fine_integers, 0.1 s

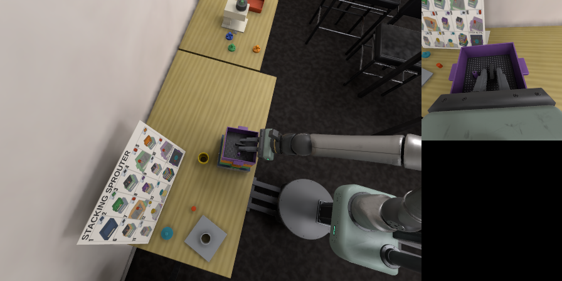R 651 -92 162, 82 10 -56, 12 -99 0, 22. Base. Camera 743 153 906, 5 -29 -96, -96 -28 4
65080,-9211,16188,-27199,-1609,-14497,2197,0,0,0

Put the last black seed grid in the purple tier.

65087,-9212,16333,-27185,-1599,-14513,2197,24,0,0
